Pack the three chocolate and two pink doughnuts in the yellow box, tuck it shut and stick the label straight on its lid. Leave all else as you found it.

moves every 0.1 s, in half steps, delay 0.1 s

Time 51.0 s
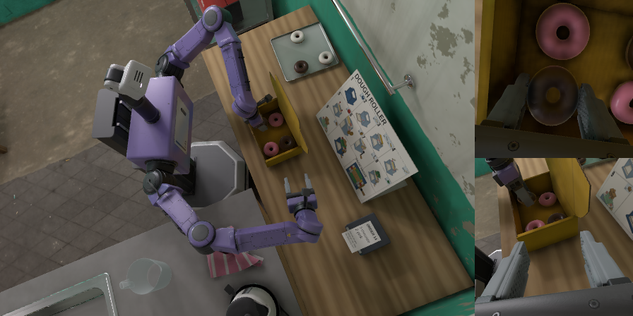C569 R498801326486547587599500516061e422777272 L464842399519598508537500407057e433759470

L498526500500500500515
hold
hold
hold
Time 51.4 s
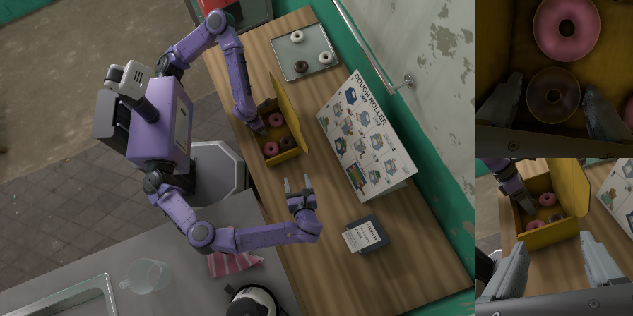C569 R498801326486547587599500516061e422777272 L464849399520598508537500407072e435762470

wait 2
L502454500
L502408500
L502370502500502500500
L496366507500504500500
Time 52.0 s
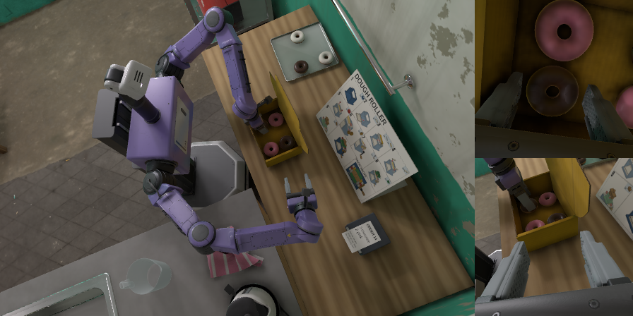C569 R498801326486547587599500516061e422777272 L464838399520598507537500407072e432758471

L494396527499516496500
L491432549498528491500
L490466572499538487500
L490486588499544485500
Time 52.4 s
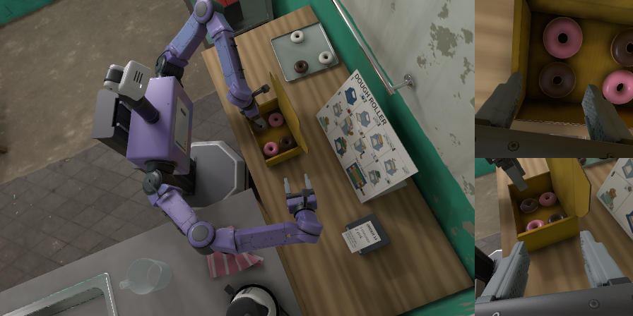C569 R498801325486547587599500516061e422777272 L463825403523597505528498404072e426753477

L494494597499544485500
L499500604499542487500
L509500615499538487500
L517500623498534489500
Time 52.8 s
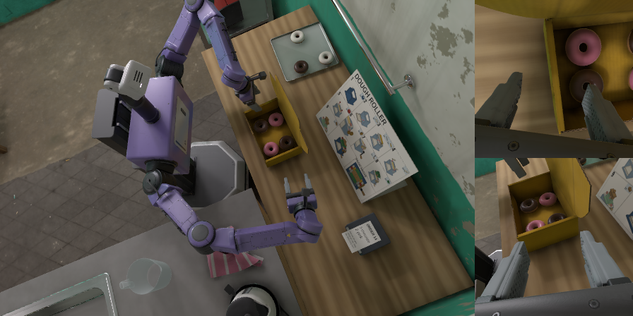C569 R498801326486547587599500516061e422777272 L463824420531595496502496400072e412759498

L527500633500532490500
L532500639500528492500
L538502640500528492500
L543502637500528492500
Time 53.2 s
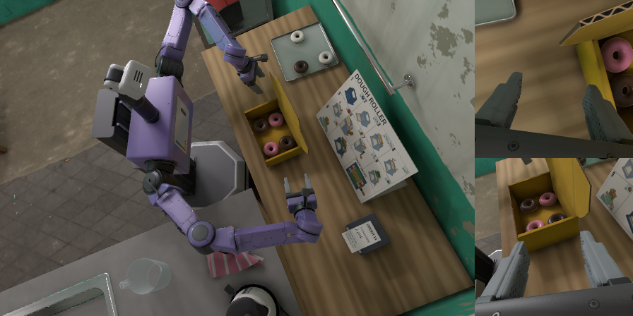C569 R498801326486547587599500516061e422777272 L467824439535593490487495401072e399769510

L556506624500528490500
L572510609500530490500
L593516585500532490500
L613522563500534490500
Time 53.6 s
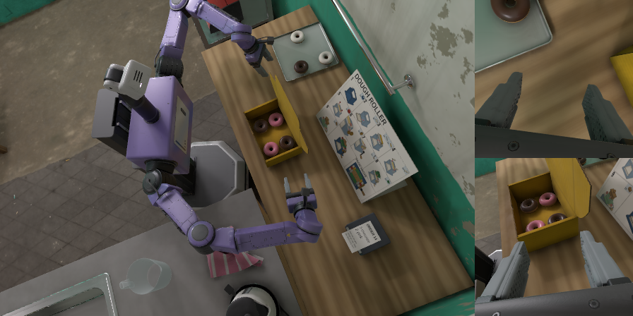C569 R498801326486547587599500516061e422777272 L477825459538591483468495405072e388783517

L628526542501536488500
L639526530499536485503
L645528523499536485500
L642526518499534485500
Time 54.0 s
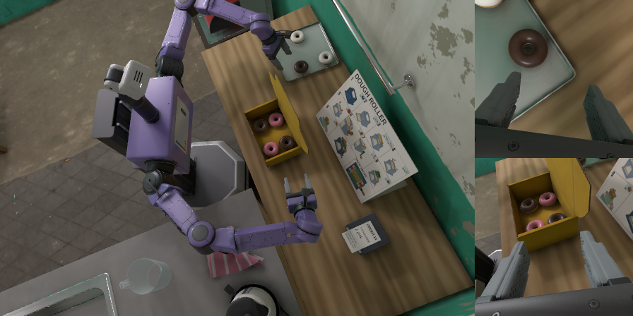C569 R498801326486547587599500516061e422777272 L498829465539589475450497414075e399776512

L606520512498526489500
L563510504
L525502499499506496500
hold
